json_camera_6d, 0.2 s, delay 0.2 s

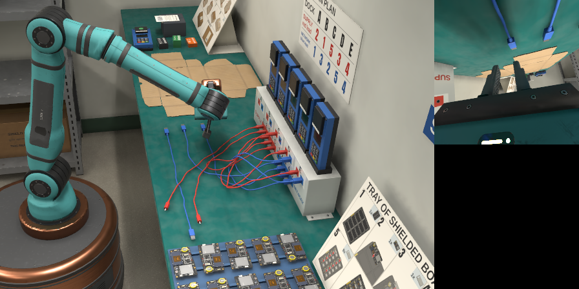R -29 -101 1944, -8 12 99, -100 3 -8, 26. Base. Camera 1098, 3 -82 -57
{"arm": {"position": [-0.029, -0.101, 1.944], "rotation": [0.038, 0.993, -0.115, -0.996, 0.029, -0.082], "gripper": 0.026}, "base": [0.000, 0.000, 0.000]}

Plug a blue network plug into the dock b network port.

{"arm": {"position": [-0.045, -0.098, 1.949], "rotation": [0.123, 0.987, -0.104, -0.976, 0.101, -0.193], "gripper": 0.026}, "base": [0.000, 0.000, 0.000]}
